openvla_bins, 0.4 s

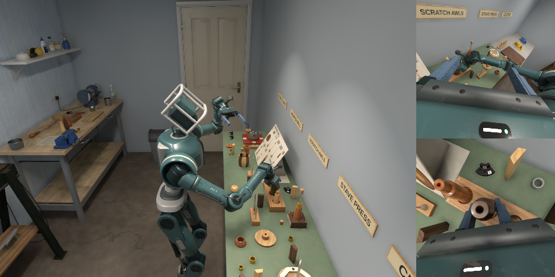R 416 292 1584, 45 59 67, 61 35 -71, 41. L 167 -96 1518, 50 66 -56, -82 16 -55, 110. Base. Camera 1076, -2 -89 -45

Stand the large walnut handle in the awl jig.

128 129 128 127 128 128 154 128 128 128 128 128 128 255 128 128 128
